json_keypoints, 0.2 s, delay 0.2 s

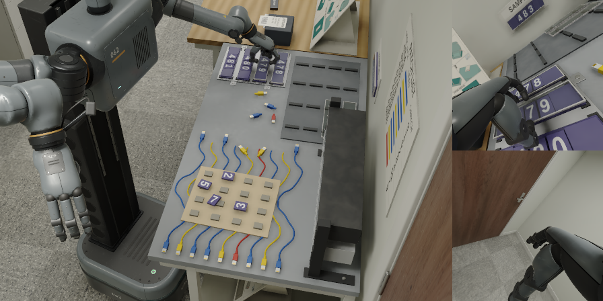R 359 -518 482, 0 0 -100, 71 -71 0, 96, tips 17 -13 122, 29 106 123, 6 107 125, -18 107 121. L 273 620 21, 2 -2 -100, -90 -43 0, 26, tips 16 -18 108, 27 -75 109, 6 -45 63, -14 -43 57. Base. Camera 902 -932 1296, -31 61 -73, 89 45 -1
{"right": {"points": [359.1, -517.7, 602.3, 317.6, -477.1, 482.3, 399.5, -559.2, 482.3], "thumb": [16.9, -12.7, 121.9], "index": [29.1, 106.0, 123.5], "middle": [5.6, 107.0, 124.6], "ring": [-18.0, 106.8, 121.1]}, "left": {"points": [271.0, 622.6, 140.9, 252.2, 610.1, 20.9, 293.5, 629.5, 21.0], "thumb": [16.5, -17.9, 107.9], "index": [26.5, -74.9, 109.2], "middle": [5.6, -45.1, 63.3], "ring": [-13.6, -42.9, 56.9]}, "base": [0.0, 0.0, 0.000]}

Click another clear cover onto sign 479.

{"right": {"points": [359.2, -517.7, 602.3, 317.6, -477.2, 482.3, 399.6, -559.2, 482.2]}, "left": {"points": [270.0, 622.5, 135.4, 258.9, 613.3, 15.3, 286.3, 626.3, 15.6], "thumb": [17.3, -24.2, 106.5], "index": [25.6, -68.0, 107.2], "middle": [5.6, -45.1, 63.2], "ring": [-13.3, -42.2, 57.5]}, "base": [0.1, 0.0, 0.000]}
